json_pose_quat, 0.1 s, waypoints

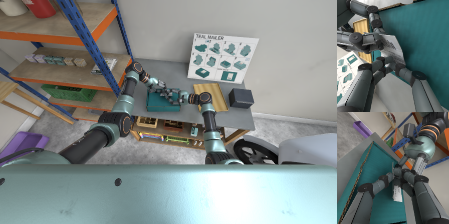R 571 8 106, 38 87 -31, 63 1 78, 0, tips 0 -6 145, 12 8 146, -12 6 146. L 626 29 83, 3 -65 -76, -3 76 -65, 0, tips 0 1 143, 12 -7 147, -12 -5 146. Base. Head 0 60. Camera 120 0 688, 50 0 -87, 0 -100 0
{"right": {"position": [0.571, 0.008, 0.106], "rotation": [0.060, -0.397, -0.707, -0.583], "gripper": 0.000, "thumb": [0.000, -0.006, 0.145], "index": [0.012, 0.008, 0.146], "middle": [-0.012, 0.006, 0.146]}, "left": {"position": [0.626, 0.029, 0.083], "rotation": [0.008, -0.020, 0.938, -0.346], "gripper": 0.000, "thumb": [0.000, 0.001, 0.143], "index": [0.012, -0.007, 0.147], "middle": [-0.012, -0.005, 0.146]}, "base": [0.000, 0.000, 0.000], "head": [0.001, 1.047]}

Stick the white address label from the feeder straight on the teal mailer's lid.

{"right": {"position": [0.572, 0.008, 0.107], "rotation": [0.058, -0.395, -0.707, -0.584], "thumb": [0.000, 0.001, 0.141], "index": [0.012, 0.002, 0.144], "middle": [-0.012, 0.000, 0.143]}, "left": {"position": [0.624, 0.032, 0.073], "rotation": [0.006, -0.028, 0.939, -0.342], "thumb": [0.000, 0.000, 0.143], "index": [0.012, -0.002, 0.145], "middle": [-0.012, -0.001, 0.145]}, "base": [0.000, -0.001, 0.000], "head": [0.009, 1.049]}
